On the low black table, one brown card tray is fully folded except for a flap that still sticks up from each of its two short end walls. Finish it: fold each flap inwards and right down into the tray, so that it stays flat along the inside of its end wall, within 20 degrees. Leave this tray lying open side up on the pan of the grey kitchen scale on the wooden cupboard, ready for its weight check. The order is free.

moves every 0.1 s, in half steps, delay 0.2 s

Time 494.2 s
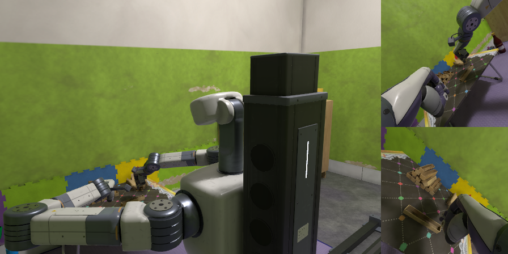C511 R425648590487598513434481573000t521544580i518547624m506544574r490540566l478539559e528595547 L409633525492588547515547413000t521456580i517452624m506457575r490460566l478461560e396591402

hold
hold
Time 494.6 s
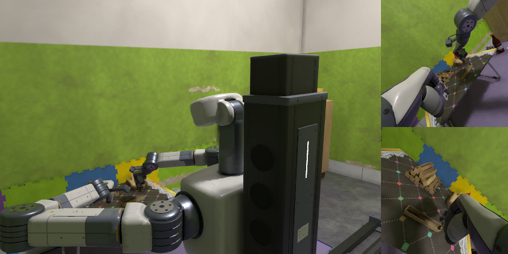C511 R425648590489599513436483575000t521544580i518547624m506544574r490540566l478539559e527595546 L409632522492588546514547413000t521456580i517452624m506457575r490460566l478461560e396589399

Rt499498516i499516504m499501511
Rt497482538i499537505m499514535
Rt495454541i503548501m499536547l501500500
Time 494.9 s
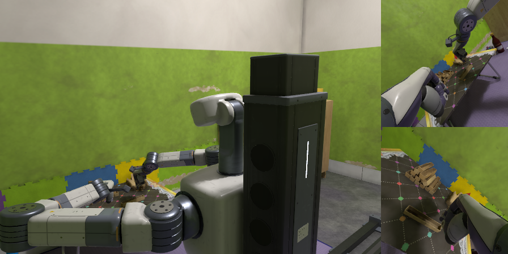C511 R425648590489599513435483574000t521544581i517547624m506544574r490540566l478539559e527595546 L409632522492588546514547413000t521456580i517452624m506457575r490460566l478461560e396589399

Rt496450526i505539498m500557537
Rt497462507i506525496m501543517
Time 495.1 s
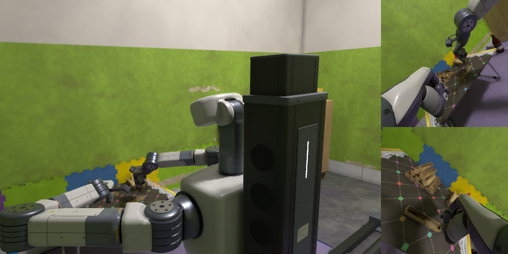C511 R425648590489599513435483574000t520542598i516562628m505545589r490540566l478539559e527595546 L409632522492588546514547413000t521456580i517452624m506457575r490460566l478461560e396589399

Rt499482498i504514497m501527502
Rt499492498m501512499
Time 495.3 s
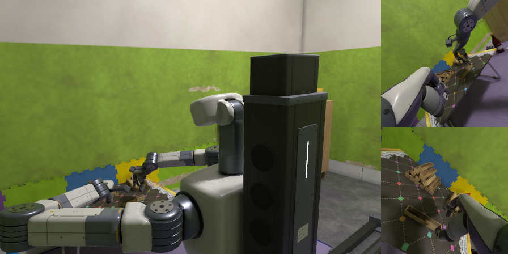C511 R425648590489599513435483574063t516506625i519592628m505577623r490540566l478539559e527595546 L409632522492588546514547413000t521456580i517452624m506457575r490460566l478461560e396589399

Ri501503499
hold
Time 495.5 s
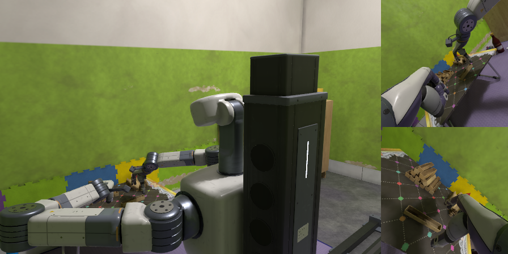C511 R425648590489599513435483574095t515491624i523603625m506599626r490540566l478538559e527595546 L409632522492588546514547413000t521456580i517452624m506457575r490460566l478461560e396589399

hold
hold
